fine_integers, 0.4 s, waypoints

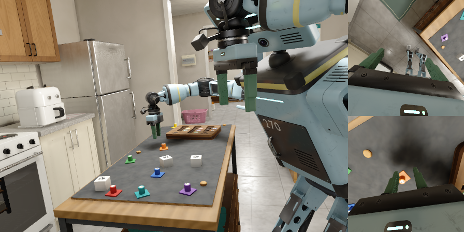R 462 -599 919, 0 0 -100, -63 -78 0, 38. L 421 264 1188, 0 0 -100, 0 -100 0, 110. Base. Camera 691 778 1275, -23 -96 -18, -96 25 -10
46189,-59862,91948,-29628,10401,72,3790,42133,26360,118792,-31411,-21,-13,11000,0,0,0

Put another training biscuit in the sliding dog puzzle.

57670,-55441,90819,-29677,10416,-33,3789,42127,26368,118790,-31419,-21,-10,11000,3,4,1
